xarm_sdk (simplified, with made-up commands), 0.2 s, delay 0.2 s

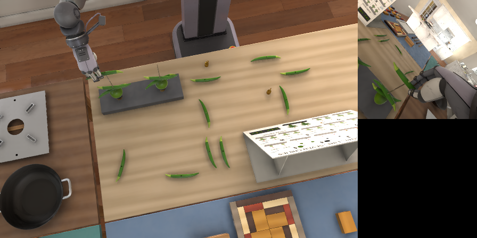R 503 -511 240, 5 5 -100, 100 6 6, 6, tips 13 30 104, 20 49 105, 6 48 105, -8 36 47. Base. Camera 984 -310 1109, -31 3 -95, 19 98 -3
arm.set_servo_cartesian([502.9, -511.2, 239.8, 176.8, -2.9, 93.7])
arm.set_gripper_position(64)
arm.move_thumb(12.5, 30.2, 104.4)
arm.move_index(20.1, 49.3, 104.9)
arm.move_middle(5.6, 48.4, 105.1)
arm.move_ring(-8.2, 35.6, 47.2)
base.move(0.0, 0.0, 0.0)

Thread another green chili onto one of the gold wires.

arm.set_servo_cartesian([502.4, -511.4, 212.8, 176.8, -2.9, 93.7])
arm.set_gripper_position(0)
arm.move_thumb(14.5, 44.1, 99.2)
arm.move_index(18.8, 42.6, 102.8)
arm.move_middle(4.6, 40.6, 101.3)
arm.move_ring(-8.1, 35.2, 47.6)
base.move(0.0, 0.1, 0.0)
